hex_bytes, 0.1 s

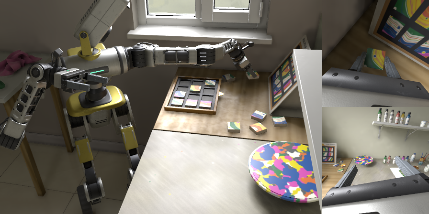R -245 545 962, 94 7 -34, -31 -31 -90, 110. L 434 875 1585, 61 79 7, 11 0 -99, 53. Base. Camera 946, -3 56 83, 100 6 0

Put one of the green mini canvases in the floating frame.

80080080080080080000071D7E17537CD8058428B4800800800
